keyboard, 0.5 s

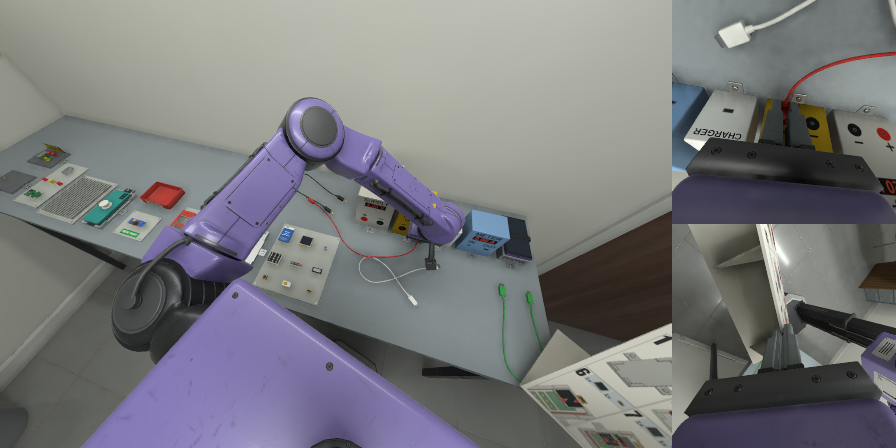R 676 370 -112, -39 87 -30, -69 -50 -53, 2. L 254 601 353, 11 93 36, -96 0 30, 11. Base. Head 32 56. Camera 652, 0 83 56, 100 0 0

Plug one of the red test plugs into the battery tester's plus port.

R> x2 L> d4 w12 i1 l1 x11
